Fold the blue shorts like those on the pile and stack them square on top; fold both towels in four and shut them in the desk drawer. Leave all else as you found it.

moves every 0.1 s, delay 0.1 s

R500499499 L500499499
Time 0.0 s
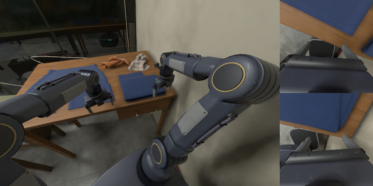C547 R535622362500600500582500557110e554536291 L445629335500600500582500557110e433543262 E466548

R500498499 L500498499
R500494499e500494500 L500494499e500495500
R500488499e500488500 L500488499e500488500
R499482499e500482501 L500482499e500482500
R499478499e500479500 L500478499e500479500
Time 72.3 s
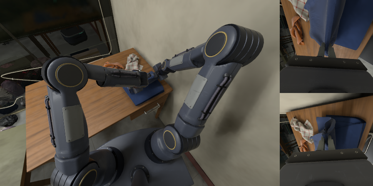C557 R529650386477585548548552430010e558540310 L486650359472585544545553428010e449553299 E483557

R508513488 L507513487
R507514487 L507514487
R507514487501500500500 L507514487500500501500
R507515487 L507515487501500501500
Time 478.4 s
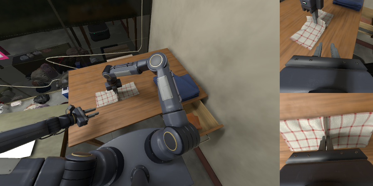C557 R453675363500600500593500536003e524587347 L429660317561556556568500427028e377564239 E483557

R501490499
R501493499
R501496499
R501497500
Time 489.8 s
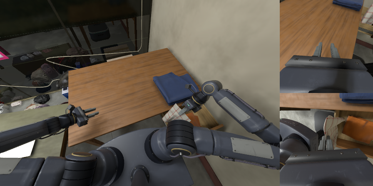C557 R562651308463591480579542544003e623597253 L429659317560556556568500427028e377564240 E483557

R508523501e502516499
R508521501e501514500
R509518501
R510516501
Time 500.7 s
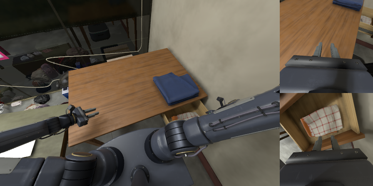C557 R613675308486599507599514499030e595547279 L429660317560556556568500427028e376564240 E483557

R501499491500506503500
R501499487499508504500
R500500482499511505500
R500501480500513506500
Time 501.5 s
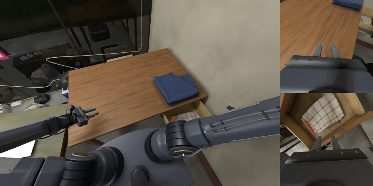C557 R614675295475596512592528471033e598549273 L429660317560556556568500427028e376564240 E483557

R501501477502516508500e506506498
R501501478503516508500e508507495
R501501480504516508500e508508495
R501501483504514507500e508508495
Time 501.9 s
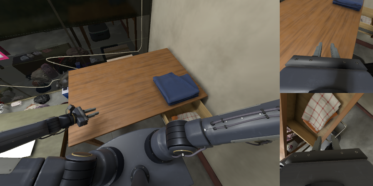C557 R614675285467592522578540452033e600551272 L429660317560556556568500427028e376564240 E483557

R500502485504513506500e509509496
R500504487504512505500e511510496
R501509488505513505500e513514495
R500513488506513505500e516519493
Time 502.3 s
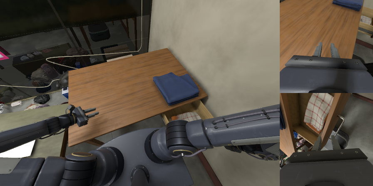C557 R615677279464587534563550440033e604555270 L429660317561556556568500427028e376564240 E483557

R500516488506514505500e518523491
R500518489506513505500e518525489
R500520490507513505500e518528489
R500520491507512504500e517529490
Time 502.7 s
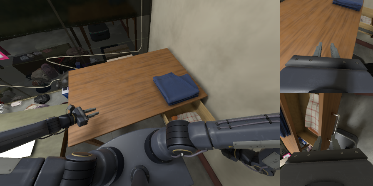C557 R615683274466580549545560434033e612565267 L429659317560556556568500427028e376564240 E483557

R500519492506511503500e515528491
R500518492505510502500e513526492
R500515494504509502500e510523493
R500511496503506501500e507518495
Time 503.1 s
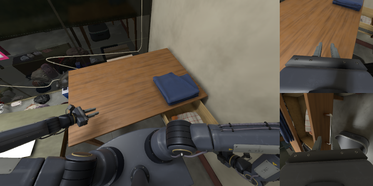C557 R615692270472573562531568433033e619577263 L429659317561556556568500427028e376564240 E483557

R500507497502503501500e505512499
Re503508503
R500501500500501500500
hold
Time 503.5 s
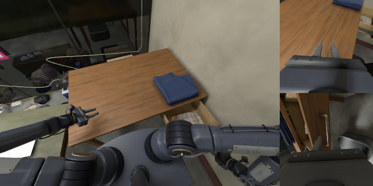C557 R615695269474571566526571434033e621583262 L429660317560556557568500427028e376564240 E483557

hold
hold
R499502502e502504505
R498504504e503506508
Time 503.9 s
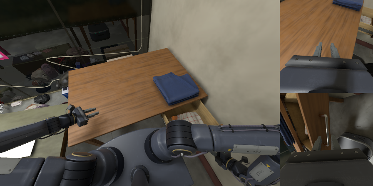C557 R615695269475571566525571434033e621583262 L429659317560556557568500427028e376564240 E483557

R497508507e504510510
R496511508500500500497e504511508
R496513511
R496514511
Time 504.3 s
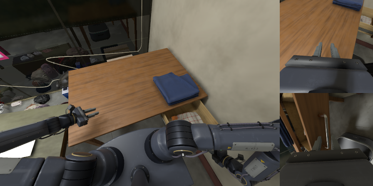C557 R614699272474571566525571434032e622587266 L429659317560556557568500427028e376564240 E483557

R495514512
R496512510
R497509507
R498506505
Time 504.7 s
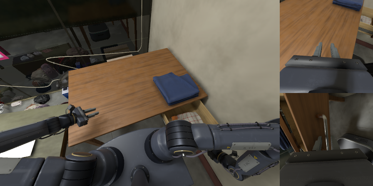C557 R612705277474571566525571434030e624591267 L429659317560556557568500427028e376564240 E483557

R499502503500500500497
R500500501500500500497
hold
hold
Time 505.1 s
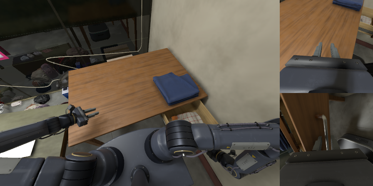C557 R612706278474571566525571434030e624592268 L429659317560556557568500427028e376564240 E483557

R500499499500500500473
hold
hold
hold
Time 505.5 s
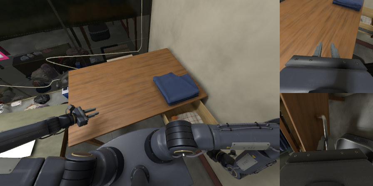C557 R612706278474571566525571434010e624592268 L429659317560556557568500427028e376564240 E483557

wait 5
R499499502
R498499504
R497499507
R495499511
R493499516
R493499518
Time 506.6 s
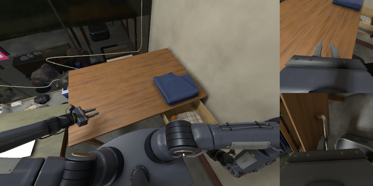C557 R611706280475572565526570433010e624591269 L429659317560556557568500427028e376564240 E483557

R492499518
R492499519
R492499519
R492499519
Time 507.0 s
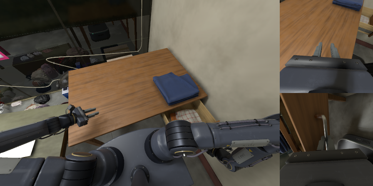C557 R609706286475572565526570433010e623590271 L429659317560556557568500427028e376564240 E483557

R492499519
R492499520
R491499520
R491499521
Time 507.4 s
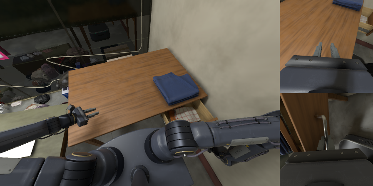C557 R607706292475572565526570433010e623589274 L429659317560556557568500427028e376564240 E483557

R491499522
R490499523
R490499523
R490499523
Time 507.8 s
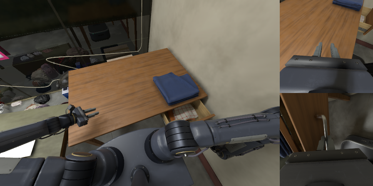C557 R604706299475572565526570433010e622588277 L429659317560556557568500427028e376564240 E483557

R490499524
R490499524
R489499524
R490499524
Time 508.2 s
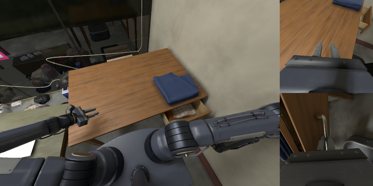C557 R601706307475572565526570433010e622588281 L429659317560556557568500427028e376564240 E483557

R490499524
R490499523
R490499522
R491499521
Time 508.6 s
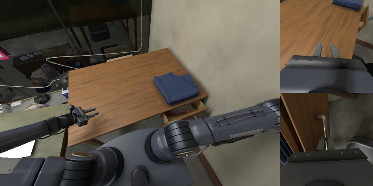C557 R598706314475572565526570433010e621587285 L429659317560556557568500427028e376564240 E483557

R491499520
R491499519
R492499518
R492499517
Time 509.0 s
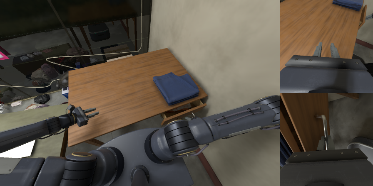C557 R596706321475572565526570433010e620587288 L429659317560556557568500427028e376564240 E483557

R492499516
R492499515
R492499515
R493499515
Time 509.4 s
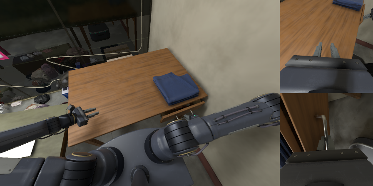C557 R594706326475572565526570433010e620587290 L429659317560556557568500427028e376564240 E483557

R493499515
R493499514
R493499513
R493499513
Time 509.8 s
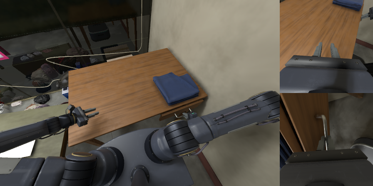C557 R592706330475572565526570433010e619587293 L429659317560556557568500427028e376564240 E483557

R494499512
R494499510
R495499508
R495499507
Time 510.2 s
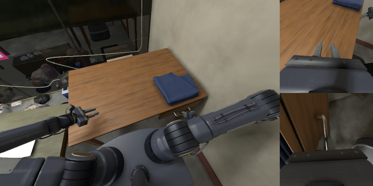C557 R591706333475572565526570433010e619587294 L429659317560556557568500427028e376564240 E483557

hold
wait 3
R496499505
R496499506
R495499507
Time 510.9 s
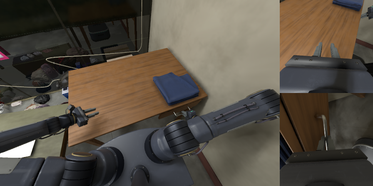C557 R591706333475572565526570433010e618587295 L429659317560556557568500427028e376564240 E483557

R495499508
R495499508
R495499508
hold
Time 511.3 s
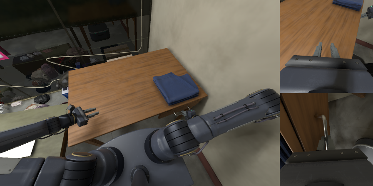C557 R590706334475572565526570433010e618587296 L429659317560556557568500427028e376564240 E483557

R495499509
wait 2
R496499506
R497499504
R498499502
R499499501502500501510
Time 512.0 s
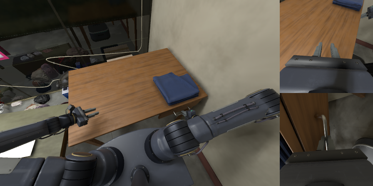C557 R591706334475572565526570433010e618587295 L429659317560556557568500427028e376564240 E483557

R499499500501500500504
R499499500501500500518
hold
hold
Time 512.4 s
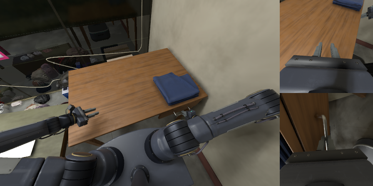C557 R591706334475571566526571434014e619588295 L429659317560556556568500427028e376564240 E483557

hold
R500500499
hold
hold
R501497497
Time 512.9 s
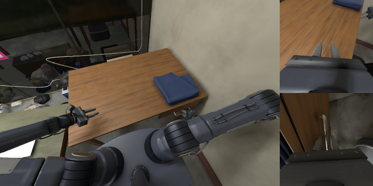C557 R590706334475571566525571434028e619588295 L429660317560556556568500427028e376564240 E483557

R501495495
R502491492500500500503
R504487489
R505485487
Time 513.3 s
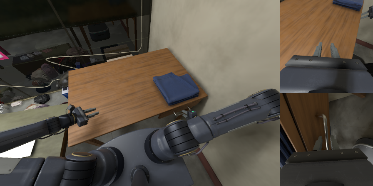C557 R591704331475571566526571434028e618586294 L429660317560556556568500427028e376564240 E483557

R504485486500500500504
R504485486
R505485486500500500504 L500500499500500500504
R505485486
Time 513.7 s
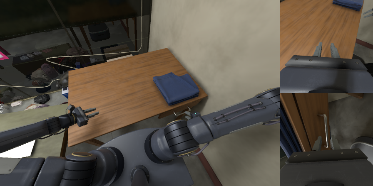C557 R593697326475571566526570434036e617579290 L429660317560556556568500427028e376564240 E483557

R505486484500499500505 L500499499500500500510
R506486483
R506485482499498500508 L500499500500500500518
R507485481499498500500
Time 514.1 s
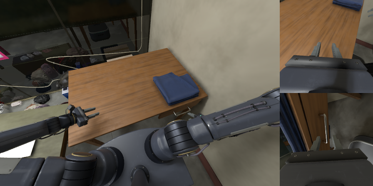C557 R596691319475571565526570434047e614572287 L429659317560556556568500427044e376564240 E483557

R507485481499498500507 L499500499500500500508
R507485480499497500500
R507485481499497499507 L500500499500500500508
R506487482499498499500
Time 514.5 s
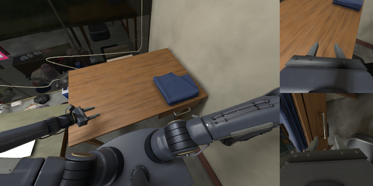C557 R599684311472572563529569434062e611565285 L429660317560556556568500427060e377564240 E483557

R505488484498498500505 L500500500500500500506
R505489486499498500500
R505491488499498499500
R503494491
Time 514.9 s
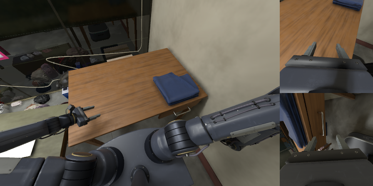C557 R601680304471574561532567433068e608561283 L429660317560556556568500427068e376564240 E483557

R502496495500499500500
R501498497
R500500499500500500503 L500499499500500500503
hold
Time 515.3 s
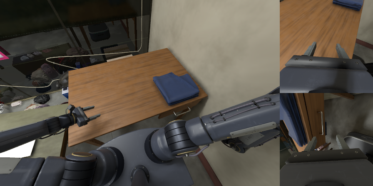C557 R602678302471574560533567433068e606559282 L429660317560556556568500427068e376564240 E483557

hold
hold
hold
hold
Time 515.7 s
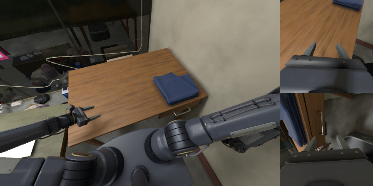C557 R602678302471574560533567433071e607559282 L429659317560556556568500427071e377564240 E483557

L500500500
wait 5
L499500500
hold
hold
hold
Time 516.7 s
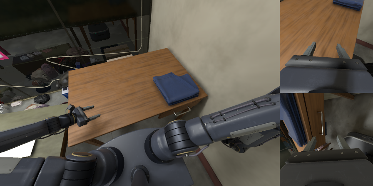C557 R602678302471574560533567433071e607559282 L429660317560556556568500427071e376564240 E483557

hold
hold
hold
hold
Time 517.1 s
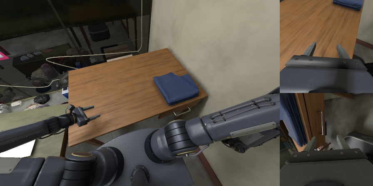C557 R602678302471574560533567433071e607559282 L429660317560556556568500427071e376564240 E483557

hold
hold
hold
hold
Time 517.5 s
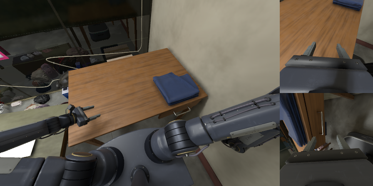C557 R602678302471574560533567433071e607559282 L429660317560556556568500427071e376564240 E483557

done
